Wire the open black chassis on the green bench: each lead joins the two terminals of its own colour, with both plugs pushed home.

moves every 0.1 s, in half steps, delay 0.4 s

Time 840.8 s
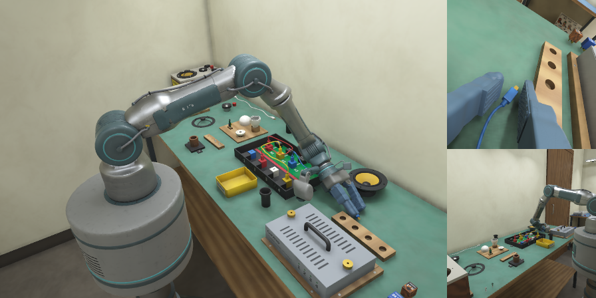C531 R587689454539552424419481445025e510577487

hold
R499496497499500502497
R498502499
R496506499
R496506499
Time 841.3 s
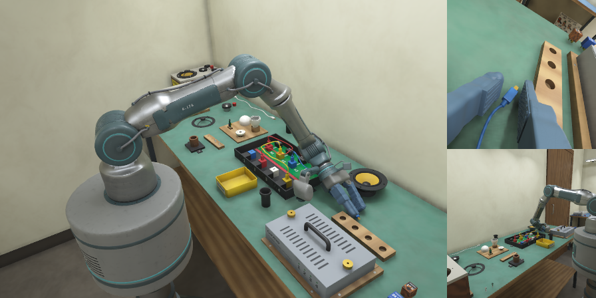C531 R587689454539552424418481445025e510576487

hold
R496506499500500500478
hold
hold
hold
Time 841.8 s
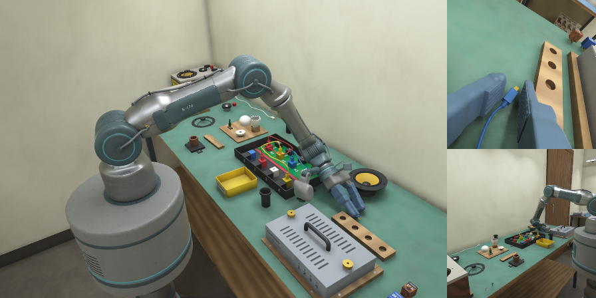C531 R587689453539552424418481446022e510577487

hold
hold
R496482501
R493460502
R490430511500496500500
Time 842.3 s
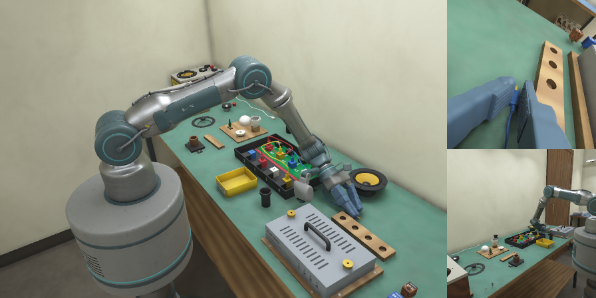C531 R588690453539552424418481446010e510577487

R480416523500496500500
R470406539501496496500
R465406548506500489500
R464416551516510478500
R465430549528522467500
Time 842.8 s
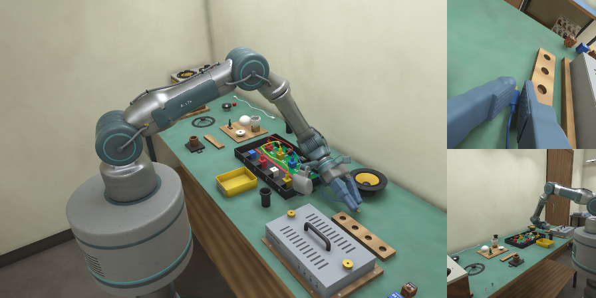C531 R586681455540552425419481444009e508571487

R465444548532528462500
R463452547534530461500
R463456547534530461500
R465460549534530461500
R465466549535530463500
